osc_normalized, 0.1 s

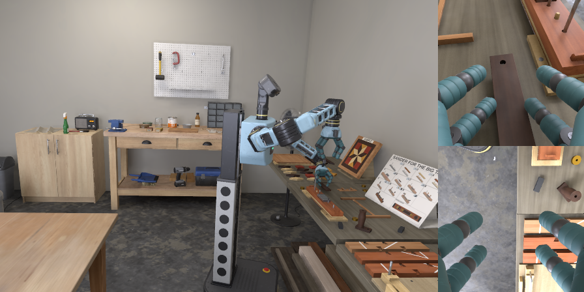R 390 -248 348, 0 0 -100, 95 30 0, 50, tips 19 -33 131, 19 33 131, -19 33 131, -19 -33 131. L 446 270 53, 12 -86 -50, -99 -14 0, 45, tips 19 30 131, 19 -30 131, -19 -23 133, -19 22 133. Base. Camera 215 -1669 660, -23 95 -21, 97 24 4

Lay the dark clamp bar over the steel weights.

[0.000, 0.000, 0.000, 0.000, 0.000, 0.000, 0.10, 0.000, 0.000, 0.000, 0.000, 0.000, 0.000, 0.000, 0.000, 0.000, 0.000, 0.000, 0.000, -0.018, 0.064, 0.000, 0.000, 0.000, 0.000, 0.20, 0.000, 0.000, 0.000, 0.000, 0.000, 0.000, 0.000, 0.000, 0.000, 0.000, 0.000, 0.000, 0.000, 0.000, 0.000]
